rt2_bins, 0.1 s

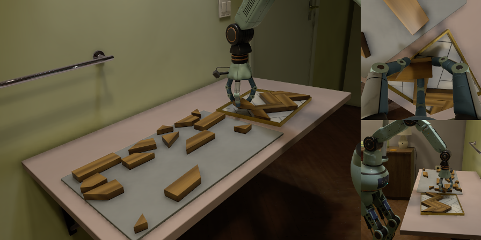R 546 74 65, 0 1 -100, 73 -69 0, 50, tips 0 -33 146, 28 17 146, -29 16 146. Base. Camera -378 674 478, 86 -32 -40, -39 -92 -9

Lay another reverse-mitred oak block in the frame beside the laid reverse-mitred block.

0 130 125 127 128 128 117 191 128 128 128 128 128 128 128 128 128 128 128 128
